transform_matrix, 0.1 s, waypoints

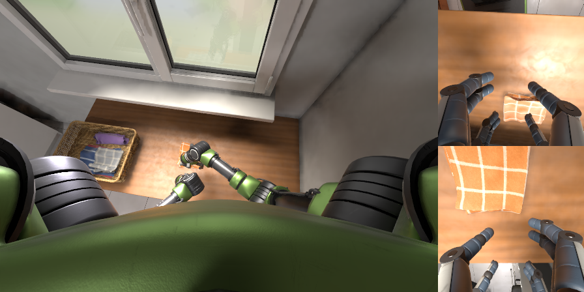R 322 146 93, -5 -5 -100, 0 -100 5, 57, tips 0 -38 145, 12 37 146, -12 36 146. L 226 155 92, 12 -10 -99, 20 98 -8, 57, tips 0 38 146, 12 -37 147, -12 -37 146. Base. Head 0 69. Camera 87 2 1012, 36 0 -93, 0 -100 0
right matrix: 0.999 0.000 -0.049 0.322 -0.003 -0.999 -0.046 0.146 -0.049 0.046 -0.998 0.093; gripper: 0.057; thumb: 0.000 -0.038 0.145; index: 0.012 0.037 0.146; middle: -0.012 0.036 0.146
left matrix: -0.973 0.197 0.117 0.226 0.185 0.977 -0.102 0.155 -0.135 -0.077 -0.988 0.092; gripper: 0.057; thumb: 0.000 0.038 0.146; index: 0.012 -0.037 0.147; middle: -0.012 -0.037 0.146
base: 0.000 0.000 0.000
head: -0.001 1.200

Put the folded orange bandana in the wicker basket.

right matrix: 0.999 0.004 -0.049 0.376 0.002 -0.999 -0.047 0.136 -0.049 0.047 -0.998 0.078; gripper: 0.058; middle: -0.012 0.037 0.146
left matrix: -0.976 0.181 0.122 0.283 0.171 0.981 -0.088 0.150 -0.136 -0.065 -0.989 0.078; gripper: 0.058
base: 0.000 0.000 0.001
head: -0.010 1.196
